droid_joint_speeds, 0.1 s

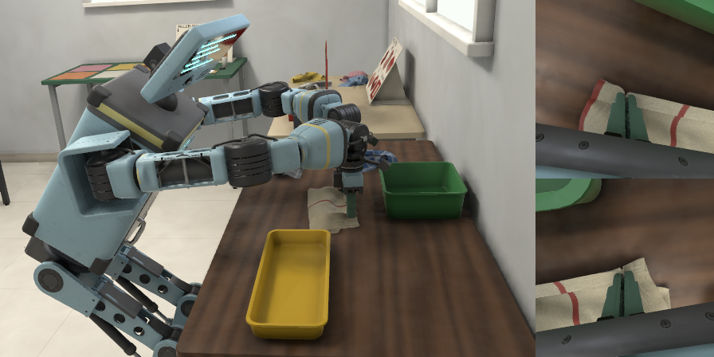R joints 133 11 -98 61 100 -87 43, 640 -71 29, 0 1 -100, 11 -99 -1, 2. L joints 132 17 -97 69 98 -89 58, 625 100 30, 0 1 -100, 10 -99 -1, 2. Torso joints 272. Base. Camera 619 -1430 645, -13 93 -35, 99 12 -6

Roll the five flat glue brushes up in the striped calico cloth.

[0.13, 0.04, 0.10, 0.06, 0.04, -0.16, 0.04, 0.97, 0.12, 0.02, 0.09, 0.05, 0.06, -0.15, 0.04, 0.97, 0.000, 0.000, 0.000, 0.00]
